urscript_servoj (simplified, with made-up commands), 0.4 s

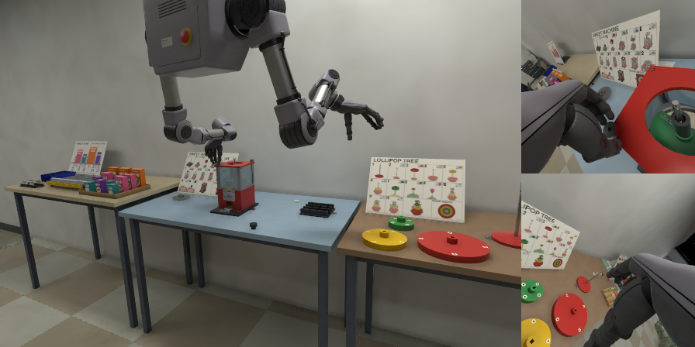R joints 5 12 122 146 92 -150, 480 -354 434, 5 -39 -92, 70 -64 31, 96, tips 15 -12 123, 26 105 124, 5 106 125, -16 106 122, -40 102 103. L joints 7 9 82 -27 -78 76, 463 429 269, 0 -1 -100, -30 -95 1, 31, tips 15 -24 124, 23 -70 125, 5 -70 125, -11 -40 66, -27 -38 59. Torso joints 775. Base. Camera -695 -764 524, 77 60 -20, 61 -79 -4
right: servoj([0.0875, 0.2083, 2.1300, 2.5477, 1.6056, -2.6193])
right: rq_move(0)
right: set_thumb([0.015, -0.012, 0.123])
right: set_index([0.026, 0.105, 0.124])
right: set_middle([0.005, 0.106, 0.125])
right: set_ring([-0.016, 0.106, 0.122])
right: set_little([-0.040, 0.102, 0.103])
left: servoj([0.1187, 0.1497, 1.4387, -0.4640, -1.3695, 1.3180])
left: rq_move(172)
left: set_thumb([0.015, -0.024, 0.124])
left: set_index([0.023, -0.070, 0.125])
left: set_middle([0.005, -0.070, 0.125])
left: set_ring([-0.011, -0.040, 0.066])
left: set_little([-0.027, -0.038, 0.059])
set_torso([0.775])
set_base([0.000, 0.000, 0.0000])

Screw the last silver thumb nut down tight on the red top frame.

right: servoj([0.0879, 0.2093, 2.1299, 2.5500, 1.6070, -2.6187])
left: servoj([0.4258, 0.1144, 1.0239, -0.4495, -1.7957, 2.0953])
left: rq_move(171)
left: set_index([0.022, -0.070, 0.125])
